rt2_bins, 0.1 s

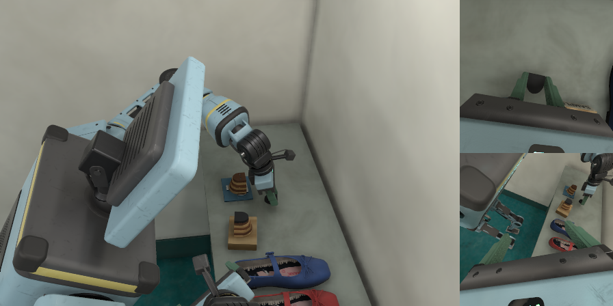R 309 -168 1060, -14 74 -66, 84 44 32, 110. L 553 249 830, 31 -6 -95, -22 -98 -1, 33. Base. Camera 281 -626 1800, 12 74 -66, 99 -16 0

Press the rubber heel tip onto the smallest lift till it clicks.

0 128 128 128 128 128 128 0 119 139 136 128 128 134 201 128 128 128
